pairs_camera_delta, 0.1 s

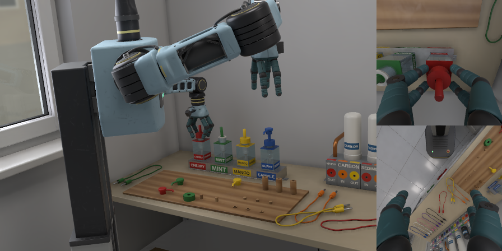R 214 -103 1298, 8 97 23, -8 -23 97, 112, tips 19 -66 131, 19 66 131, -19 66 131, -19 -66 131. L 53 39 2059, 8 97 23, -81 -7 58, 38, tips 19 27 131, 19 -27 131, -19 -27 131, -19 27 131. Base. Camera 1482, -8 -97 -24

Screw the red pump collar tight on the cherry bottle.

R: position x=+0 y=+0 z=+0 rotation rx=+0.0 ry=+0.0 rz=+0.0 | L: position x=+0 y=-1 z=+0 rotation rx=-3.0 ry=-33.9 rz=-8.2 grip=+1 thumb thumb_x=+0 thumb_y=+0 thumb_z=+0 index index_x=+0 index_y=+0 index_z=+0 middle middle_x=+0 middle_y=+0 middle_z=+0 | base forward=+0 left=+0 turn_left=+0.0
